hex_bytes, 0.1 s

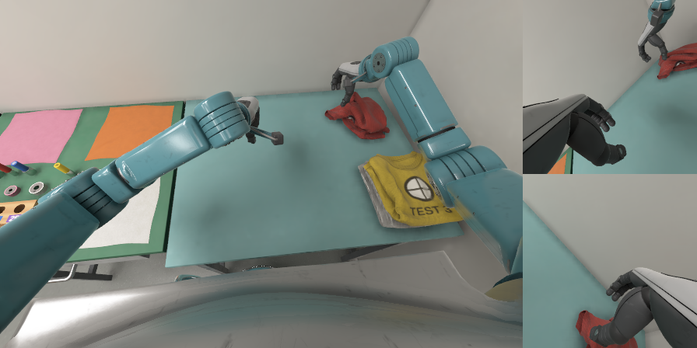R 256 434 551, 1 100 9, -17 -9 98, 59, tips 15 10 124, 21 84 125, 4 84 125. L -21 396 360, 9 98 18, -6 18 -98, 36, tips 15 -21 124, 21 -73 125, 4 -73 125. Base. Head -6 60. Camera 548, 0 87 50, 100 0 0

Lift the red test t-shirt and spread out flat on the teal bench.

79A82C8418268188376148008008008008008008008008007F67E28067F07F88529F0800800800800800800800800800800800800800800
